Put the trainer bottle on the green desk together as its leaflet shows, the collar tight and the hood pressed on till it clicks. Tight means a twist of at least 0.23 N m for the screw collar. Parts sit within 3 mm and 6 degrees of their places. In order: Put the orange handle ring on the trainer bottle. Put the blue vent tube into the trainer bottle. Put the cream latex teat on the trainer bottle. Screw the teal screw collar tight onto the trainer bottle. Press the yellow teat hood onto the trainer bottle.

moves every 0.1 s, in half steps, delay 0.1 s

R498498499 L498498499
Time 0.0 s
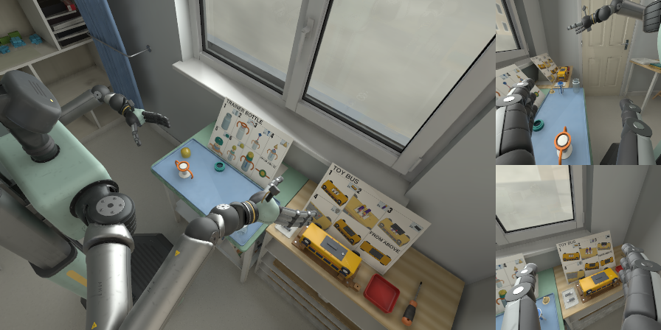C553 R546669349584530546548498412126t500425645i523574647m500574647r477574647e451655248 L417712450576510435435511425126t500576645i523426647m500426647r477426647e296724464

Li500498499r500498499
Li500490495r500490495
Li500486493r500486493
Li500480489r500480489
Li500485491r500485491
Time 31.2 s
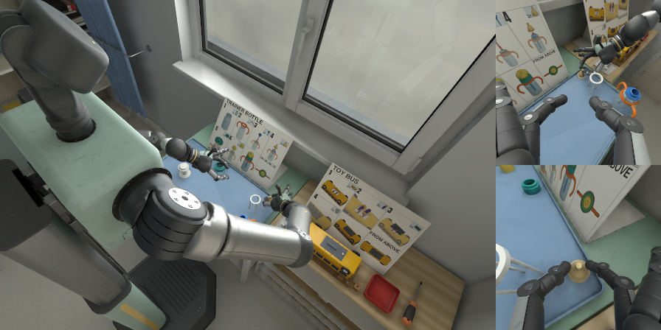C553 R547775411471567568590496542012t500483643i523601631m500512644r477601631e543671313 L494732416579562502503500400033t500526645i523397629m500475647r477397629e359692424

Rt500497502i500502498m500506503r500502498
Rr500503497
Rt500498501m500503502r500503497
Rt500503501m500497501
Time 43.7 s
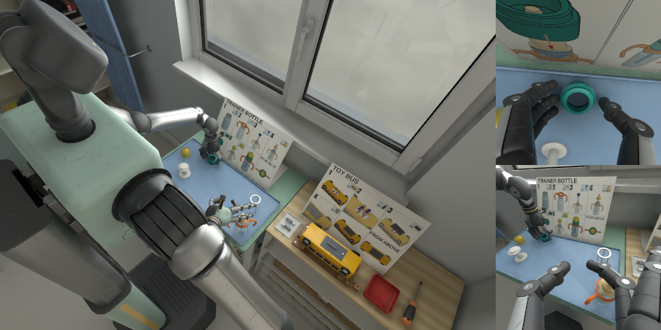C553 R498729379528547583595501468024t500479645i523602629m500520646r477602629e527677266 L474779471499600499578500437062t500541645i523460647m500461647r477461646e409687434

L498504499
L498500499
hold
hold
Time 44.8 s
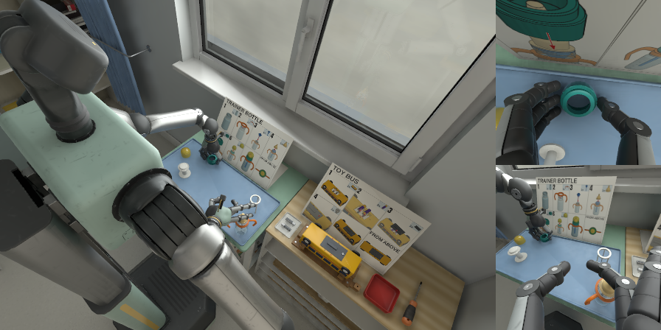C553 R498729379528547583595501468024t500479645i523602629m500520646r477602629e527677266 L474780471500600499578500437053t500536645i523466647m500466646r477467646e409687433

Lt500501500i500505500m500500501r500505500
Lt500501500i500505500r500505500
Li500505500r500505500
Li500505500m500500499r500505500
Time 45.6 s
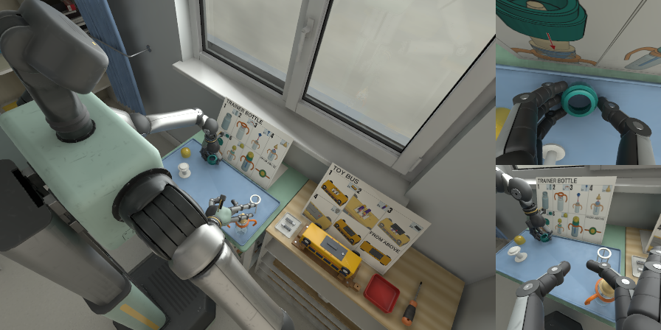C553 R498729379528547583595501468024t500479645i523602629m500520646r477602629e527677266 L474780471500600499578500437055t500538645i523475647m500465646r477477647e409687433

Lt500480496i500509498m500510499r500507498
Lt500470491i500515496m500515498r500512496
Lt500471490i500515495m500514497r500514495e504502495
Lt500471490i500517495m500517496r500517495e502510484
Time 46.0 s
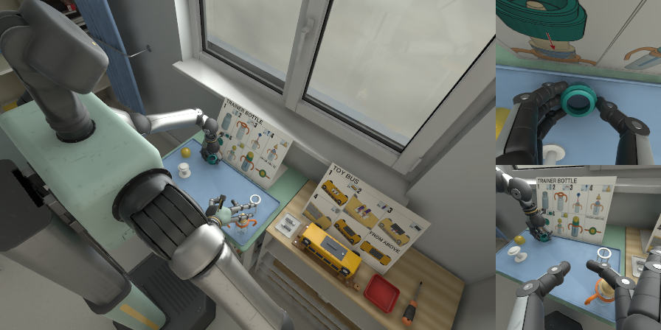C553 R498729379528547583595501468024t500479645i523602629m500520646r477602629e527677266 L474780471500600499578500437049t500534644i523476647m500467646r477477646e409688433

Le502520471
L499498497e501524464
Le502524462
Le502522462
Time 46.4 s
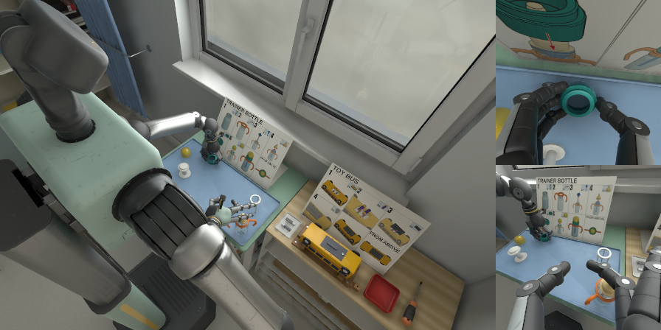C553 R498729379528547583595501468024t500479645i523602629m500520646r477602629e527677266 L474780471500600499578500437049t500533644i523476647m500467646r477477646e409693425

Le503518463
Le505516465
Le505514470
Le507512471
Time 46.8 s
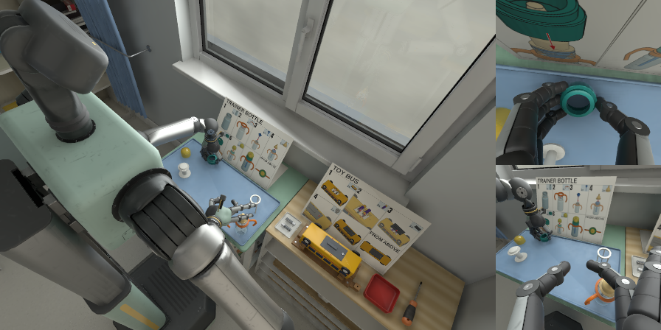C553 R498729379528547583595501468024t500479645i523602629m500520646r477602629e527677266 L474780471500600499578499437049t500533644i523476647m500467646r477477647e409696418

Le508508473
Le511506476
L498494499
L498482499
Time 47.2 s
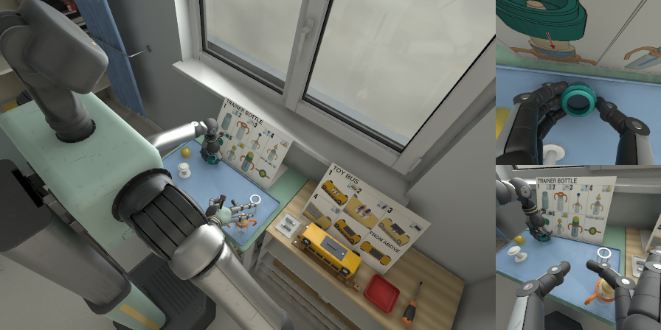C553 R498729379528547583595501468024t500479645i523602629m500520646r477602629e527677266 L474780471500600499578499437049t500533644i523476647m500467646r477477647e411698412

L496466499
L498446493
L499428485
L501416475
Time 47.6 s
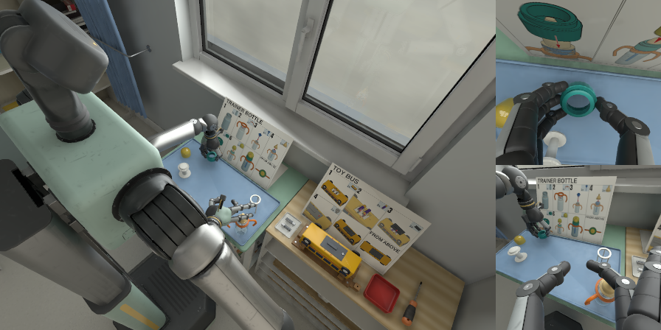C553 R498729379528547583595501468024t500479645i523602629m500520646r477602629e527677266 L474769469500600500578500437049t500533644i523476647m500467646r477477647e409700408

L500412466
L499416457
L500424449
L500434449
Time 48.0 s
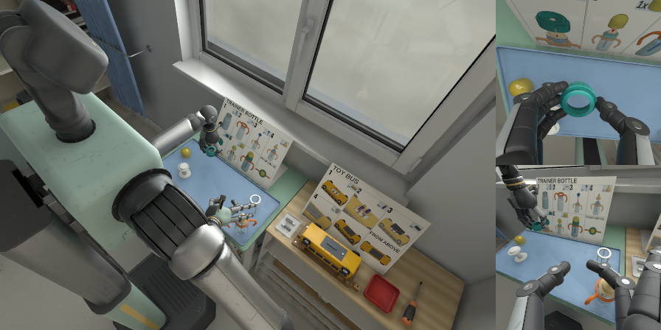C553 R498729379528547583595501468024t500479645i523602629m500520646r477602629e527677266 L474751460500600500578500437049t500533644i523476647m500467646r477477647e408702400

L500446455
L500462466
L499478480
L497490490
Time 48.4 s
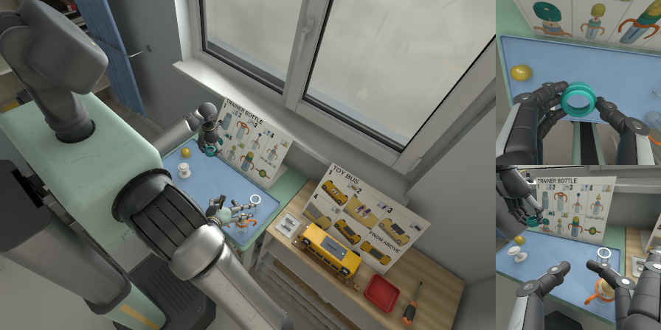C553 R498729379528547583595501468024t500479645i523602629m500520646r477602629e527677266 L475742453500600500578500437049t500533644i523476647m500467646r477477647e408703396

hold
hold
hold
B500500495
B500501483
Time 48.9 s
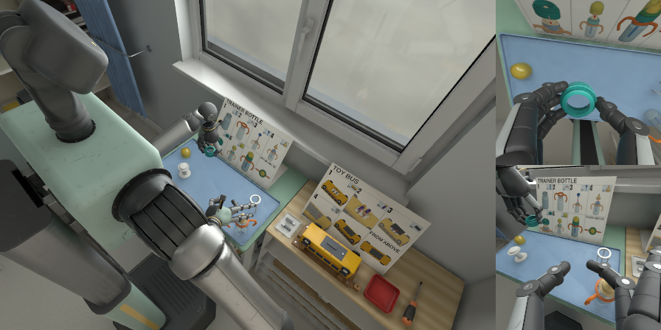C553 R498729379528547583595501468024t500479645i523602629m500520646r477602629e527677266 L475742453499600500578500437049t500533644i523476647m500467646r477477647e409703396

B499503470
B499505457
B498506447
B498506437
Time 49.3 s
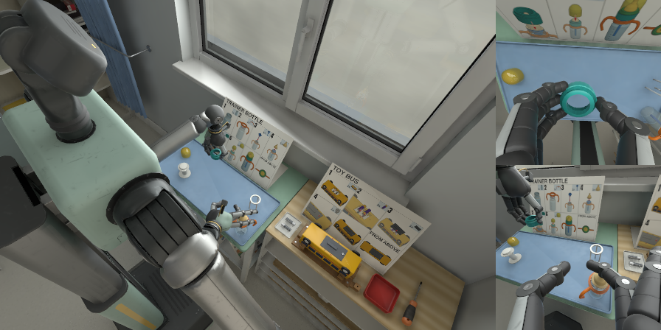C553 R501729371537547580591501458024t500479645i523602629m500520646r477602629e516677254 L486742447499600500571500429049t500533644i523476647m500467646r477477647e415703398

B498507432
B498508427
B498508425
B499507428
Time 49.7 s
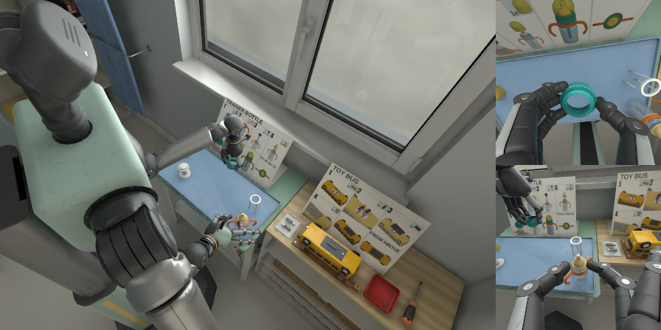C553 R505729354553547570580501440024t500479645i523602629m500520646r477602629e494677236 L506742431499600500554500416049t500533644i523476647m500467646r477477647e427703398

B499507432
B498506439
B498505447
B499504459
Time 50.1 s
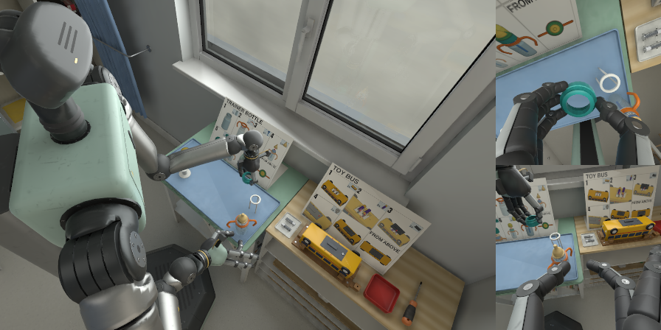C553 R505729338566547559566501425024t500479645i523602629m500520646r477602629e472677225 L522742414499600500536500407049t500533644i523476647m500467646r477477647e437703397

B499503470
B500502484
hold
hold
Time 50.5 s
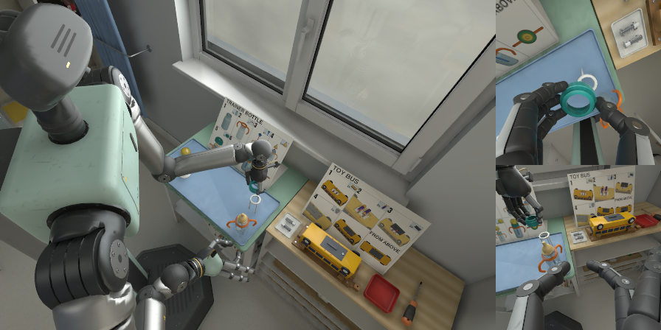C553 R504729332570547553560501420024t500479645i523602629m500520646r477602629e465677222 L526742406499600500529500404049t500533644i523476647m500467646r477477647e440703396

hold
hold
hold
Rt500497501i500499500m500503501r500499501
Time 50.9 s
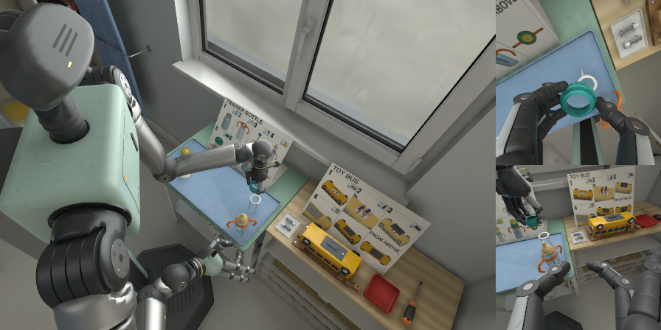C553 R505729332570547553560501420024t500479645i523602629m500520646r477602629e466677222 L526742406499600500529500404049t500533644i523476647m500467646r477477647e440703396

Rt500484505i500492506m500516504r500492506
Rt500469505i500483511m500530504r500482512
Rt500457501i500477514m500544500r500476515
Rt500461497i500480511m500535497r500480511
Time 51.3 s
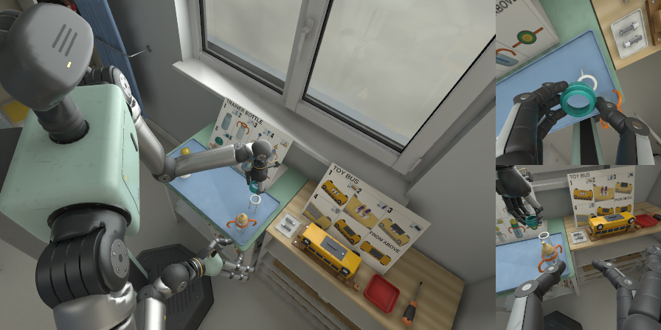C553 R505729332570547554560501420064t500460650i523591638m500541651r477591638e466677222 L526742406499600500529500404049t500533644i523476647m500467646r477477647e440703396

Rm500522497r500487507
Rt500485496i500494503m500512497r500494503
Rt500491497
hold
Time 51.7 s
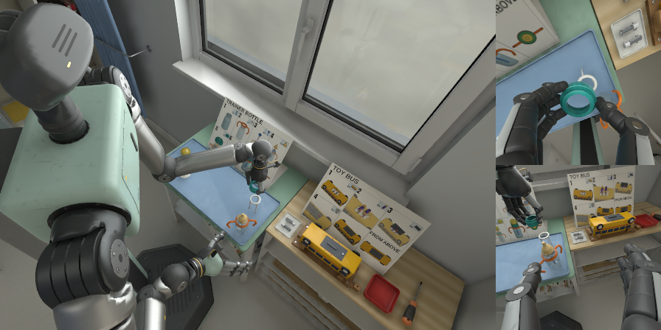C553 R505729332570547554560501420126t500428646i523575646m500572647r477575646e466677222 L526742406499600500529500404049t500533644i523476647m500467646r477477647e440703396

R496504505t500501499i500496500m500497500r500496500 L495496496
R492512514501500498500t500506500i500492500m500493500r500493500 L490492486500498500500
R484526530502504494500t500509500i500490500m500490500r500490500 L483488470500490500500
R474544546505508491500t500510500i500490500m500490500r500490500 L478482455500482500500
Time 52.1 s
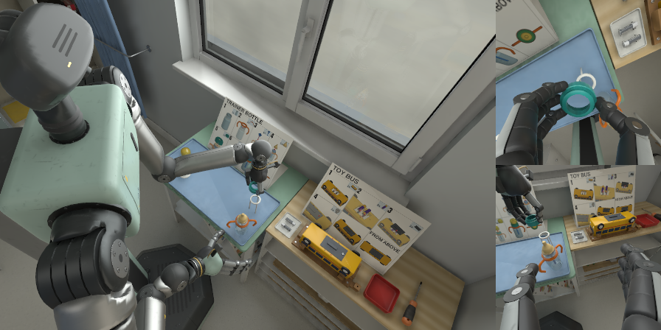C553 R504731334571546553560501420121t500430646i523568647m500568647r477568647e464681226 L525741404499600500531500405049t500533644i523476647m500467646r477477647e438703395

R467556558509512486500t500509500i500490500m500490500r500490500 L473482447500478500500
R465564564511514483500t500508500i500490500m500490500r500490500 L472482444500476500500
R463568569511514483500t500506500i500489500m500489500r500489500 L473484443497476501500
R465568570511514483500t500506499i500496500m500496500r500491500e425560608 L473488443497476501500
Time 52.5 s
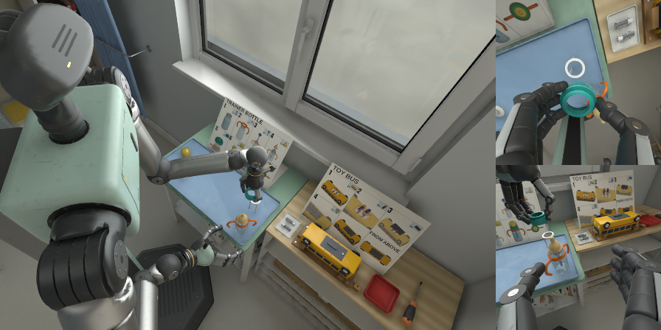C553 R497744346580535549553501415098t500440646i523555647m500555647r477556647e452697246 L520737392499600500547501412049t500533644i523476647m500467646r477477647e434704394

R478570571510514485500t500507499i500496500m500496500r500496500 L473492441499476502500
R493572570509512486500t500508499i500496500m500497500r500497500 L473496443500476500500
R515566563506508489500t500499500i500498500m500499500e456522610 L476504450500480500500
R531560553t500502501i500496500m500496500r500495500e477510588 L481514459499488502500
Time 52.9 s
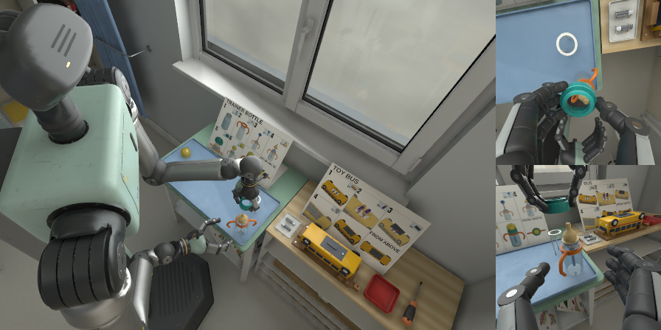C553 R494759362587521544544502410085t500447645i523550647m500550647r477549647e438706272 L514736379499600500562501422049t500533644i523476647m500467646r477477647e430705394

R537548538t500501500i500499500m500498500r500499500 L487522472
R532530523t500505500i500499500 L494530487498498499500
R520516510i500499500r500499500 L497534497t500472492m500518496r500517494
Rt500501500i500500499r500501500 L496536500500500500500
